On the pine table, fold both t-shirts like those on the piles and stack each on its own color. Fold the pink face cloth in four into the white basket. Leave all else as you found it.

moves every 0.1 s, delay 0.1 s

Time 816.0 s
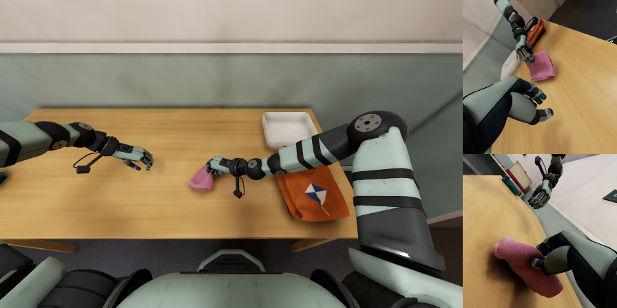C553 R485637332458588520420453538005t512533603i518551606m503551606r489545603e576559304 L421626328500600500402500482020t512477604i518444605m504445605r489444602e395540266 E500552

R503475510503504505500
R506474511502507504500
R510474512501509503500
R513476513501509502500
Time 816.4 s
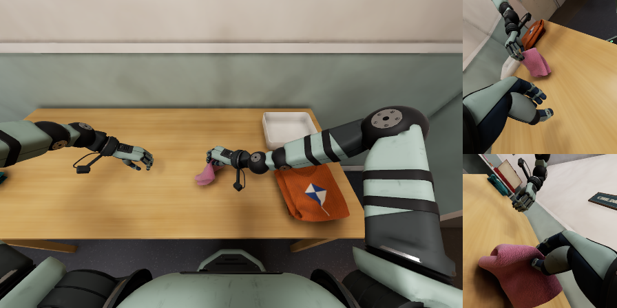C553 R487625338455585527427447544005t511533603i518551606m503551606r489545603e580554301 L421626328500600500402500482020t512477604i518444605m504445605r489444602e395540266 E500552

R516478514502508502500e513490491
R517480515502508502500e514492491
R518485514501508501500e512494492
R518488514500508501500
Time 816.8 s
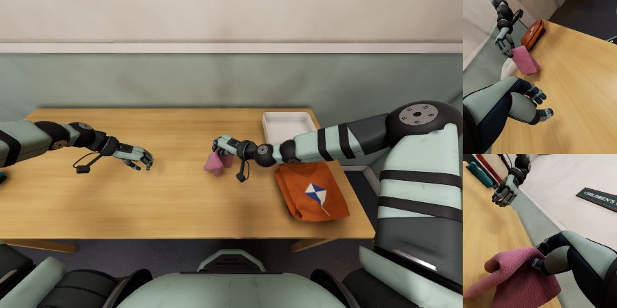C553 R493618344457584533433445550005t511533603i518551606m503551606r489545603e585549297 L421626328500600500402500482020t512477604i518444605m504445605r489444602e395540266 E500552

R518491513500508501500
R520492514501508500500
R521493514500508500500
R522493515500508500500
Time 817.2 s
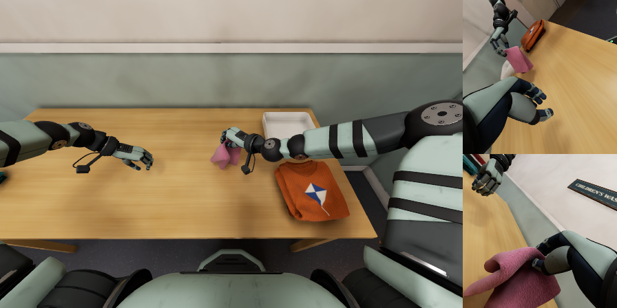C553 R501615350460584538439445558005t510533603i518551606m503551606r489545603e589547295 L421626328500600500402500482020t512477604i518444605m504445605r489444602e395540266 E500552

R523494515500508500500
R524494515500508500500
R525494515500508500500
R526494514501508500500
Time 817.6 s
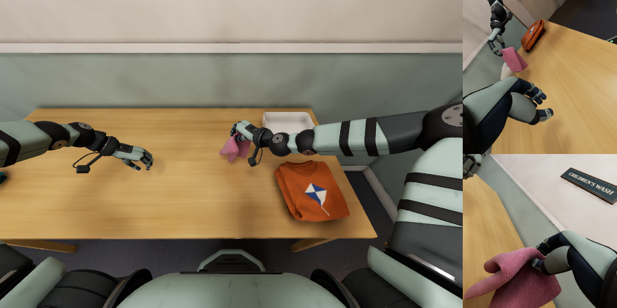C553 R511612357465584542446445564005t510533603i518550606m503551606r489545603e593546292 L421626328500600500402500482020t512477604i518444605m504445605r489444602e395540266 E500552

R526495514501507500500
R526495515500507500500
R526496515500508500500
R526496515500508500500
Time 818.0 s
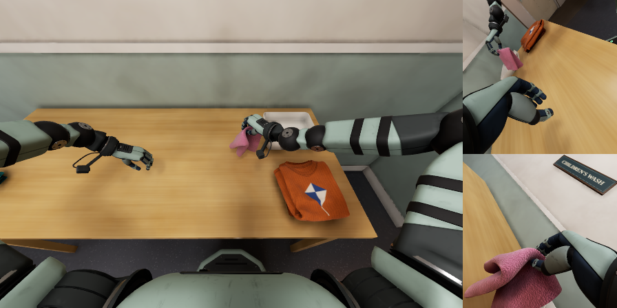C553 R521611363469584546453445569005t510533603i518550606m503551606r489545603e596545289 L421626328500600500402500482020t512477604i518444605m504445605r489444602e395540266 E500552

R526497515500508500500
R525497515500508500500
R525498515500508500500e507505498
R525498515501508500500e507506499
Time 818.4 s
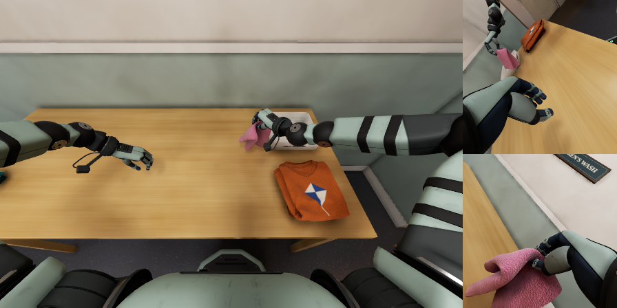C553 R532610370475584549461445574005t509533603i518550606m503551606r489545603e599546287 L421626328500600500402500482020t512477604i518444605m504445605r489444602e395540266 E500552

R525499515501507500500
R524499515500507500500
R524500515500507500500r500497499
R523499514500507501500
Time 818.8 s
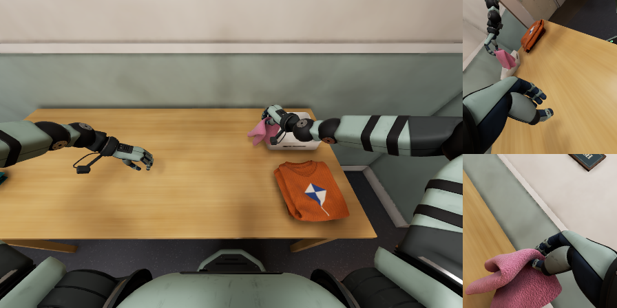C553 R542610377480584551469445578005t509533603i518550606m503551606r489546603e600547287 L421626328500600500402500482020t512477604i518444605m504445605r489444602e395540266 E500552

R524499515500507500500
R523499515500507500500
R523500515500506500500
R523500515501506500500
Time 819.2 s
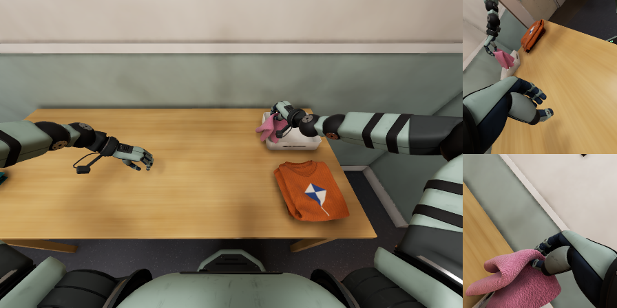C553 R552610384485584552476445580005t509533603i518550606m503551606r489545603e601549287 L421626328500600500402500482020t512477604i518444605m504445605r489444602e395540266 E500552

R524499515501507500500
R523499515500507500500
R523499515500507500500
R523500515500507500500
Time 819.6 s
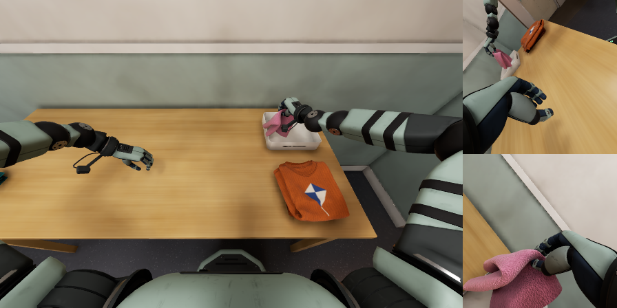C553 R563611391491584554485445582005t509532603i518549606m503551606r489545603e600550288 L421626328500600500402500482020t512477604i518444605m504445605r489444602e395540266 E500552

R524500515500507500500
R524500515501507500500
R524500515501507500500
R523501515500507500500
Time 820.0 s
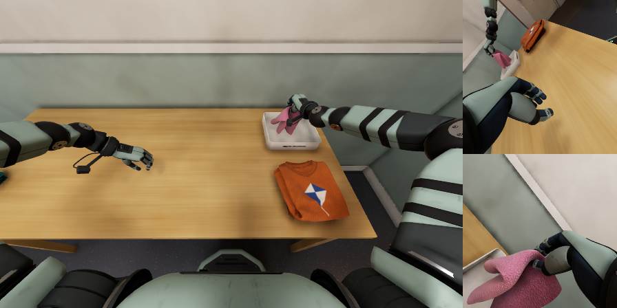C553 R572611397495583555492445583005t508532603i518549606m503551606r489545603e599552290 L421626328500600500402500482020t512477604i518444605m504445605r489444602e395540266 E500552

R521500514500506500500
R519500513500506500500t506519492
R515500509500505500500
R510500506
